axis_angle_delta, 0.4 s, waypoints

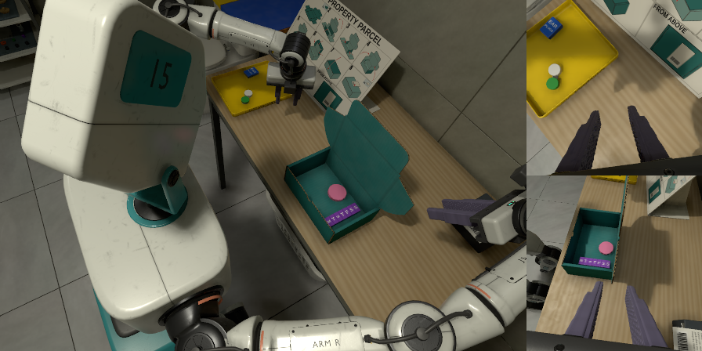R 594 -236 254, -3 57 -82, 100 0 -3, 35. L 543 294 125, 18 25 -95, 82 -57 0, 43. Base. Camera 73 -311 891, 30 44 -85, 87 -49 5

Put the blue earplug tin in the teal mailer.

right position: 0.0 0.0 0.0
left position: 1.7 14.7 -1.3; rotation: 0.02 0.01 1.00 23.9
base: 0.0 0.0 0.0
